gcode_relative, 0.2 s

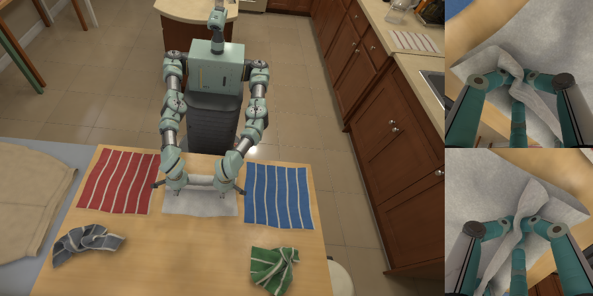R 648 -96 892, -13 0 -99, -99 -1 13, 0, tips 0 -11 146, 5 3 143, -5 2 143. L 637 95 889, -13 0 -99, 99 0 -13, 0, tips 0 9 144, 5 -3 142, -5 -4 142. Base. Camera 1097 61 1848, -58 1 -82, -8 99 7

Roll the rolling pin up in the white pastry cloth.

T1 G91 G1 X-0.2 Y-0.3 Z0.0 A0.0 B0.0 C0.0 S21.0
T2 G91 G1 X0.3 Y-0.7 Z-0.6 A0.0 B0.0 C0.0 S14.3
